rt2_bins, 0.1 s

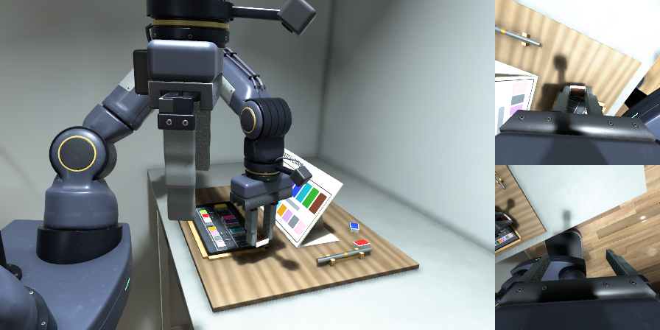R 340 -201 287, 0 0 -100, 0 -100 0, 110. L 424 89 68, 0 0 -100, -80 -60 0, 29. Base. Camera 385 -518 406, 2 95 -31, 100 -1 4

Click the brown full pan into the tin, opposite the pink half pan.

0 128 128 128 128 128 128 0 123 137 128 127 127 113 253 128 128 128
